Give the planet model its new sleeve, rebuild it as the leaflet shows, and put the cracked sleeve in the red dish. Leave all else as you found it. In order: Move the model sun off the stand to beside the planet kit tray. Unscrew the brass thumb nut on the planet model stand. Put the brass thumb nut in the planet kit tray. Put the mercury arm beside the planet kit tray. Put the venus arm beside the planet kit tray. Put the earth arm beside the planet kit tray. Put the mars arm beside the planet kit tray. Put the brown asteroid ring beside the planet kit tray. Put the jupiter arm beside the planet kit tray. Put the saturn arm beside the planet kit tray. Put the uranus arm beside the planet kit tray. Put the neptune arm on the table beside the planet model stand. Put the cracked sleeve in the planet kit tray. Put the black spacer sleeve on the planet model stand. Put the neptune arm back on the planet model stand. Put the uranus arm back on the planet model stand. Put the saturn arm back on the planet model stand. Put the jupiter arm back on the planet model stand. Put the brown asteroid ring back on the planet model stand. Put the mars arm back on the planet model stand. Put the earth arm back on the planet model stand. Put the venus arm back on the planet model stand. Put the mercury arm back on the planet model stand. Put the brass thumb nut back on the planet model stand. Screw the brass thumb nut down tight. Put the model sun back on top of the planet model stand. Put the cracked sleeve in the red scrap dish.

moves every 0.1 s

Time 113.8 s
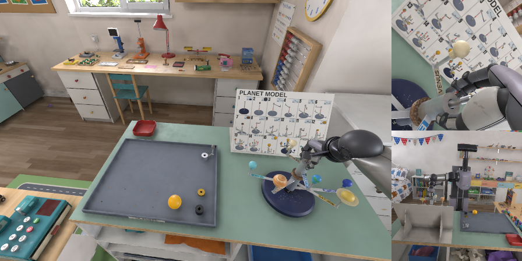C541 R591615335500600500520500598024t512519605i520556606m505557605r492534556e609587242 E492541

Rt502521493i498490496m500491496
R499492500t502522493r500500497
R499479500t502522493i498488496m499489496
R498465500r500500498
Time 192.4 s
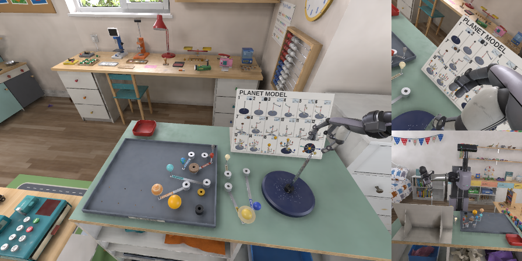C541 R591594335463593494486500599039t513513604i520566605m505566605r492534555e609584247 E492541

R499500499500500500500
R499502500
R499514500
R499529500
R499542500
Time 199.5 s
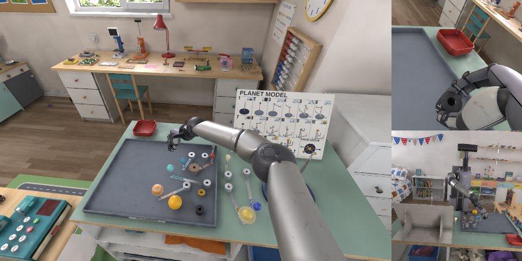C541 R473642376466592484460501592022t512521604i520556605m505556605r491537547e542581305 E492541

R491544503
R498535500
R500524500t502518494i499489496m500492497
R500516499t501515496i499490497m500494498
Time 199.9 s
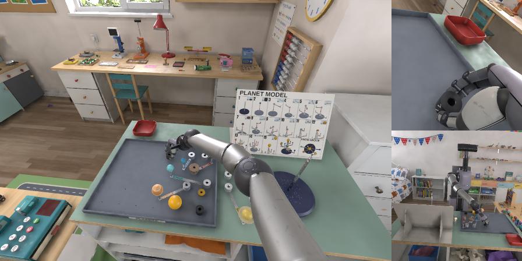C541 R471656377466593484460501592022t512521604i520556605m505556605r491537547e535592304 E492541

R499508499
R500504499i498491498
hold
Rt502517495i498490497
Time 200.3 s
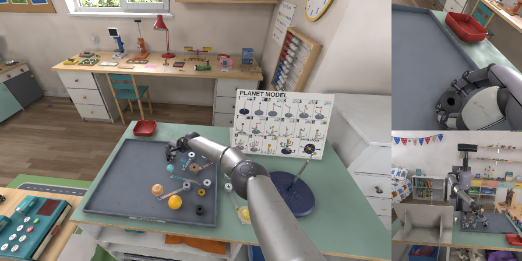C541 R471658377466593485460500592022t512521604i520556606m505556605r491537547e534594304 E492541

Rt502519494i498489496m500492497
Rt501515496i498491497m500494498
R500500499t500505499i499497499m500498499
Rt500499500i500501500m500501500
Rt500498500i500502500m500502500
Rt500497500i500503500m500503500
R500499500t500496500i500504500m500505500
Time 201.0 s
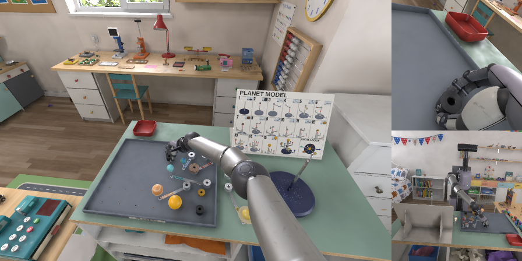C541 R471659377466593485460500592028t512518604i520559605m505558604r491537547e534594304 E492541

Rt500493500i500509500m500509501r500499504
Rt500495500i500507500m500510501r500497505
Rm500509501r500498505
Ri500501500m500508501r500499505
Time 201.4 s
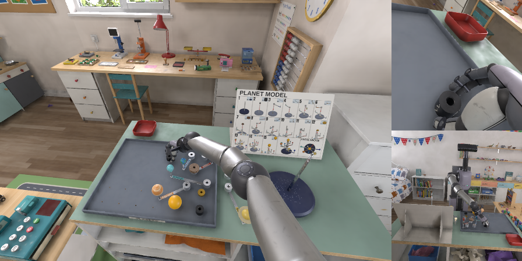C541 R471658377466593485460500592041t512513604i520566605m505567605r491534552e534594304 E492541

R499497499t501500500
R499485499r500500503
R500469498m500501500e515480504
R503453494500498500500m500495500e524468504
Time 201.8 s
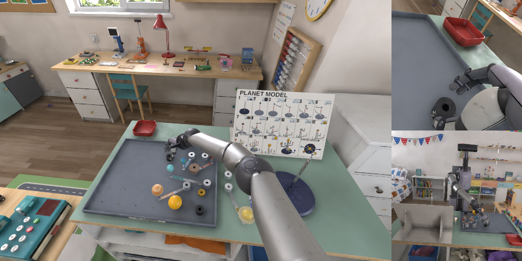C541 R471652377466593485460500592043t513513604i520566605m505571605r491534555e536590304 E492541

R508446486500494500500
R519456469500487500500m500495500
R529473451500480500500
R537488439500476500500
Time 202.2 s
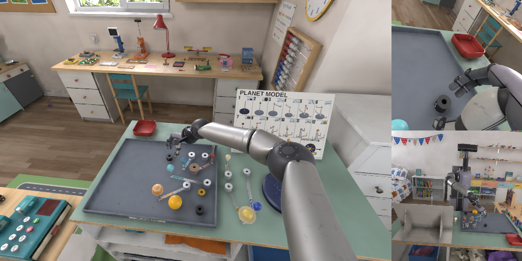C541 R479638365469593480445500584040t513513604i520566605m505566605r491534555e552577304 E492541

R539495434499474501500e567501480
R539498433499473501500
R539500433499472500500
R539500433499472500500
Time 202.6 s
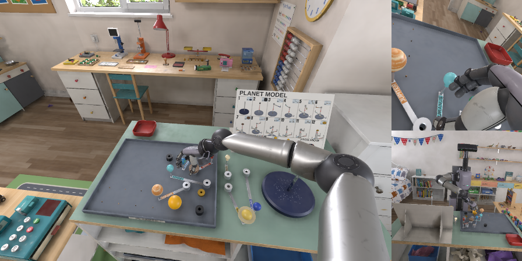C541 R493638342477593471421500562040t513513604i520566605m505566605r491534555e574578296 E492541

R538500433499472500500
R537502435499473500500
R534506440499475500500e533510471
R525517456499482500500
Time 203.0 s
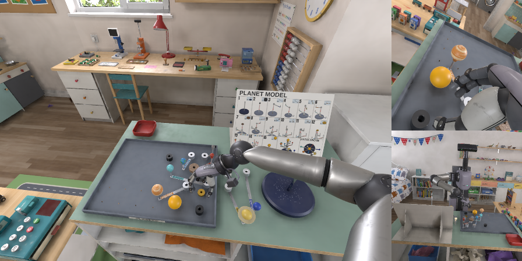C541 R506639320487593465406500535040t513513604i520566605m505566605r491534555e589580285 E492541

R515526474499489500500
R506522488
R501512496
hold
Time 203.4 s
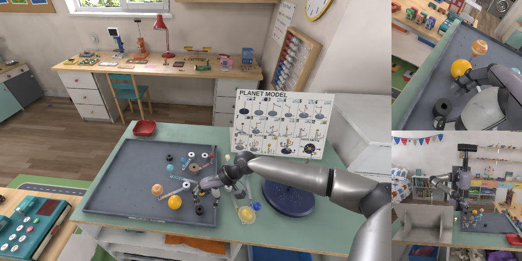C541 R509645315489593464404500529040t513513604i520566605m505566605r491534555e592583282 E492541

hold
hold
R493508501
R488517502
R486524503
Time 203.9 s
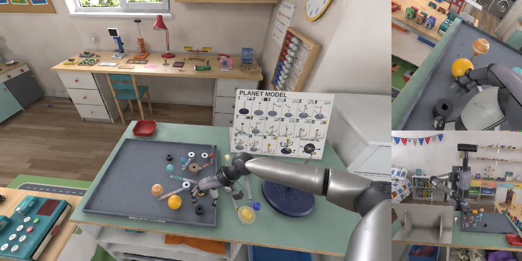C541 R507648316489592463404500528040t513513604i520566605m505566605r491534555e590584284 E492541

R488524503
R493522501
R496519500
R498513499
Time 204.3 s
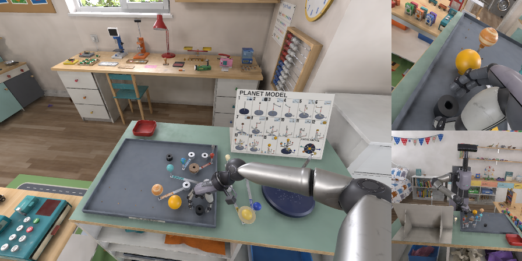C541 R505656316489592463404500528040t513513604i520566605m505566605r491534555e586587287 E492541

hold
hold
hold
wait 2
Rt500505500i500494500m500495500
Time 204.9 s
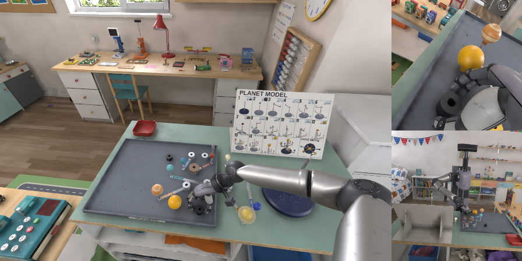C541 R504658316489592464404500528040t513513604i520566606m505566605r491534555e586588288 E492541

hold
Rm500495500
Rt500504500i500494500m500495500
Rt500503500i500494500m500495500
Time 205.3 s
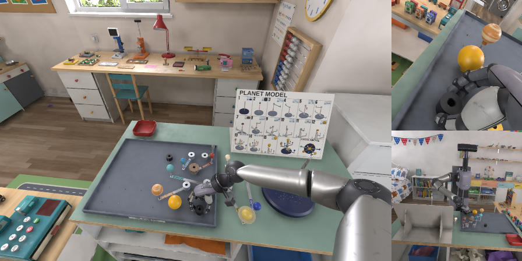C541 R504658316489592464404500528028t513518604i520558606m505559605r491534555e586588287 E492541

Rt500504500i500494500m500495500
Rt500499500i500494500m500499500
Rt500504499i499497499m500498499
Rt501513497i499494498m500494497r500500498
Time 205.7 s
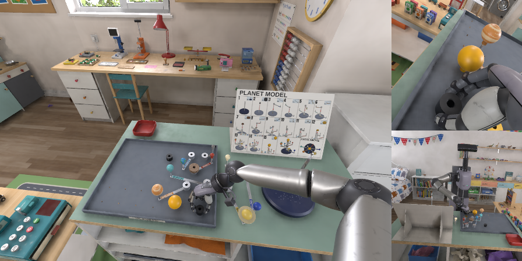C541 R504658316489592464404500529025t513518604i520554606m505557605r491534555e586588287 E492541

Rt502523494i498491497m500490496
R500492500t502523493i498490497m500490496r500500498
R500478500t502523493i498489496m500489496r500500498
R501462500i498488496r500500498e509486493
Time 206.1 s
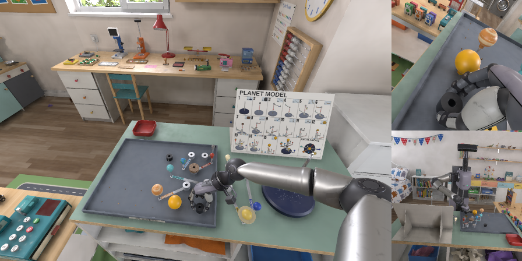C541 R505654316489592463404500529022t513521604i520554605m506556605r491534553e586586287 E492541

R505449500500502500500r500500498e513482489
R516445503500506500500m499489496r500500498e520483480
R532447506500511500500
R547454509500516500500r500500498
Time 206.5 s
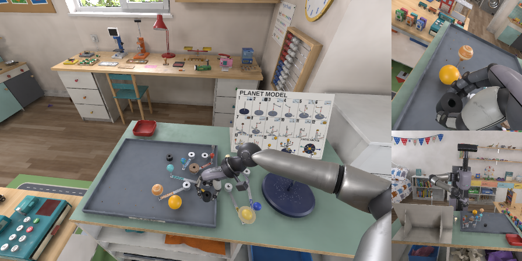C541 R512635318486593465407500537022t513520604i520554605m505556605r491534551e593580280 E492541

R558460511500520500500
R563464512500522500500r500501498
R564465512499522499500
R564466512499522499500
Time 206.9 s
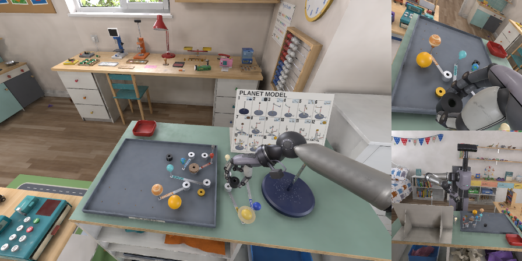C541 R534622323477593470421500561022t513520604i520554605m505556605r491535549e604578264 E492541

R564466513500522499500r500501498
R565466513500522500500
R565465512500522500500
R565465512500522500500
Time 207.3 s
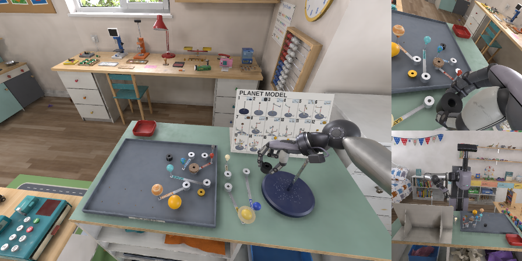C541 R558610328469593478440500580022t513520604i520554605m505556605r491536547e608580251 E492541

R564466513500523499500
R563466513500522499500
R562467513499522499500
R555472511500519499500
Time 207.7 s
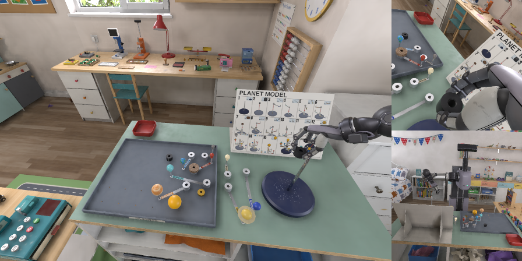C541 R581598333464592487465500594022t513520604i520554605m505556605r491536547e609581247 E492541

R544481509500516500500
R528491506500511500500
R514496503
hold
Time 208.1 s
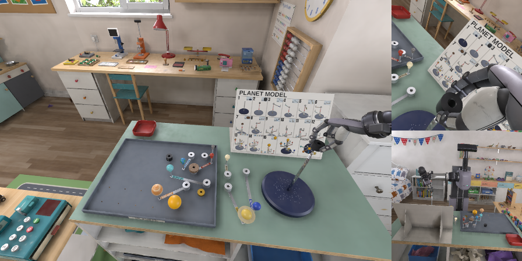C541 R591594335463592491477500597022t513520604i520554605m505556605r491536547e609581248 E492541

R499499500500500499500
hold
hold
R498509500
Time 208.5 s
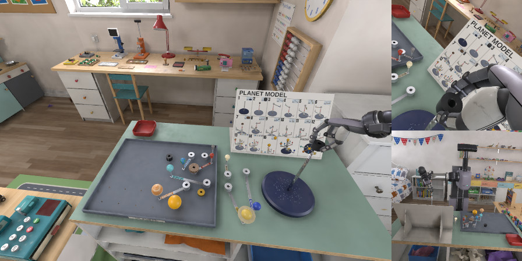C541 R591594335463593491477500597022t513520604i520554605m505556605r491536547e609581248 E492541

R497518500
R498524500
R499526500
R499528500
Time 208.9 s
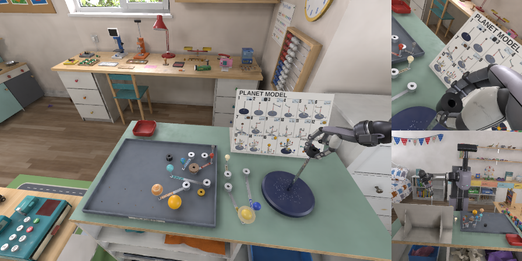C541 R591603335463593491477500597022t513520604i520554605m505556605r491536547e609582246 E492541

R499530500
R499536499
R499542499t501523493i499489497m500490497
R499547500
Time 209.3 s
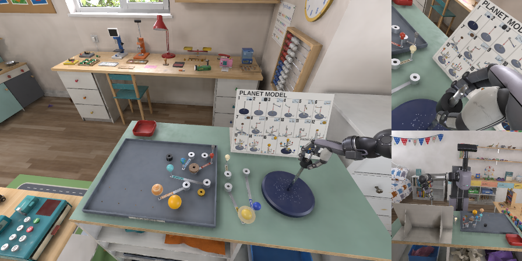C541 R591617335463593491477500597022t513520604i520554605m505556605r491536547e609584244 E492541

R499548500
R499547500
R499547500
R499547500
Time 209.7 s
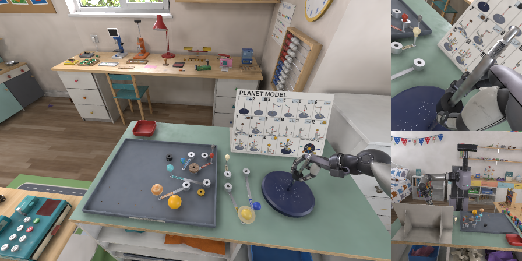C541 R590634335463593491477500597022t512520604i521554606m506556605r491536547e609585244 E492541

R499547500
R499544500
R499539500
R500530500
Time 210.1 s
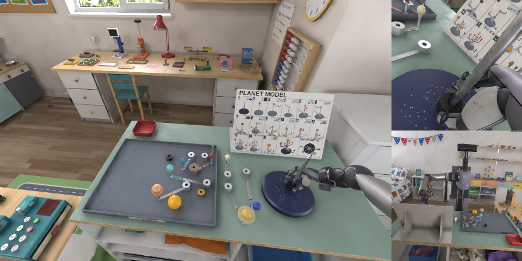C541 R590650335463593491477500597022t512520604i521554606m506556606r491536547e609585247 E492541

R500521500
R500511500
hold
hold
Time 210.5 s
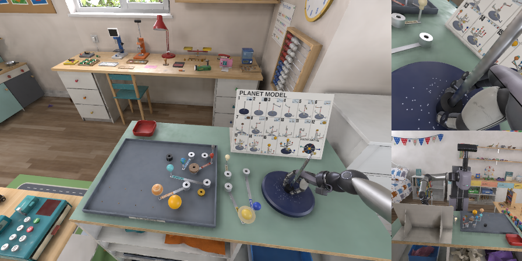C541 R591654335463593491477500597023t512520604i521554605m505556606r491536547e609585249 E492541

hold
Rt501512497i499495498m499494498
R499500500t499500500i500500501m500499500
Rt500498500i500502500m500502500
Rt500497500i500503500m500503500
Rt500497500i500504499m500504500
Rt500494500i500510500m500509500r500499502
Rt500494500m500511500r500499504
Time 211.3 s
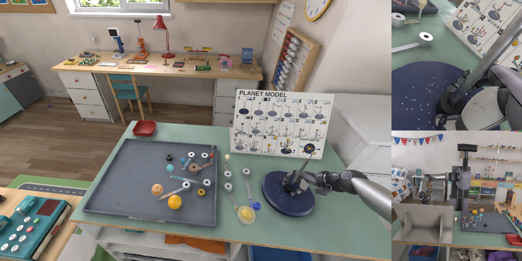C541 R591654335463593491477500597031t512516605i521559605m506559605r491536547e608585249 E492541

Rt500497500i499506500m500511500r500500505
Rm499508500r500499505
Rr500499504
R499491500r500499504
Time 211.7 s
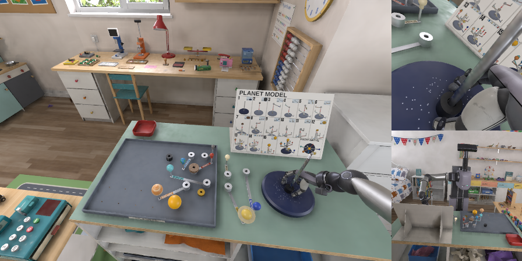C541 R591654335463593491477500597042t512512605i520565606m505569605r491534553e608585249 E492541

R499478500m500501501
R499462500m500497501
R499451499m500496500
R499444499m500496500
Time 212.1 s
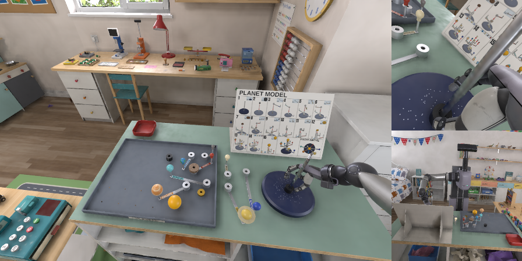C541 R591643335463593491477500597041t512513605i520565606m505568606r491534555e609585245 E492541

R499442500
R499441500
R499441500
R499441500
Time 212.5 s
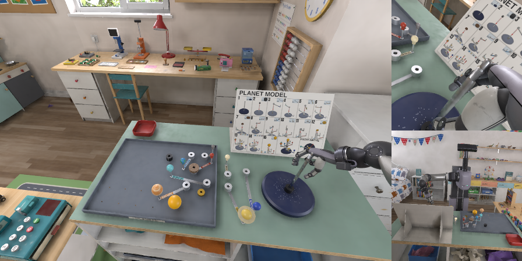C541 R591622335463593491477500597040t512513605i520565606m505566605r491534555e609585243 E492541

R499441500
R498441500
R497441501500501500500
R490457504500508500500
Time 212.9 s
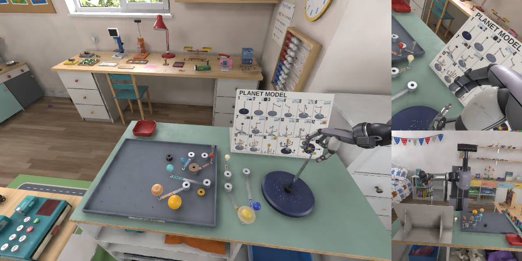C541 R590601335463593491477500597040t512513605i520565606m505566605r491534555e609582246 E492541

R478485510500520500500
R467513515499531499500
R460530518500537500500
R457538519500539500500
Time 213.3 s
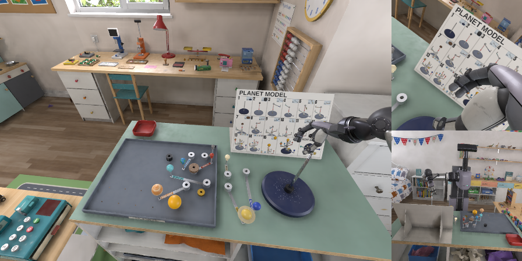C541 R581601340464593502509502600040t512513605i520565606m505566605r491534555e609582246 E492541

R456540519501540500500
R456541519501540500500
R456541519501540500500e488489545
R457541519502539500500e481492557
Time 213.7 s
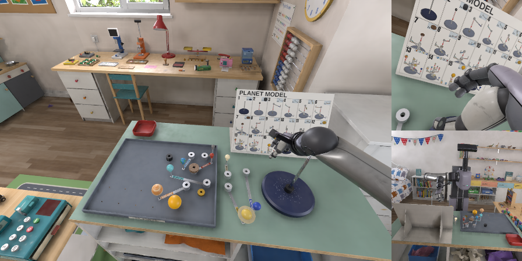C541 R566616348469593519555501583040t512513605i520565606m505566605r491534555e607579255 E492541

R458543519502538500500
R463547516502533501500
R473551512501525500500
R484551507501516500500
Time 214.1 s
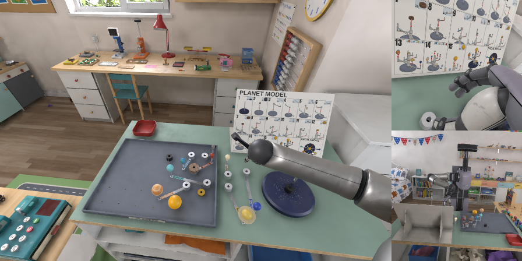C541 R553633354480593531584500554040t512513605i520565606m505566605r491534555e597579276 E492541

R492546503501508500500
R496534500
R498518499500501500500
hold
